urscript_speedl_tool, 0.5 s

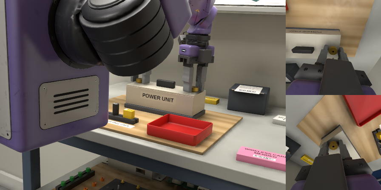R 158 191 940, 0 100 0, -84 0 -54, 37. L 1 191 1035, 0 100 0, -77 0 64, 37. Base. Camera 288, 1 23 97, 100 -5 0

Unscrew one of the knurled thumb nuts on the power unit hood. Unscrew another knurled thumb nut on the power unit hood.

speedl(in_tool([0.000, 0.001, 0.000, 0.00, 0.00, -0.59]), a=5) # right
rq_move(195) # right
speedl(in_tool([0.001, 0.001, 0.001, 0.00, 0.00, -0.59]), a=5) # left
rq_move(196) # left
set_base([0.000, 0.000, 0.000])
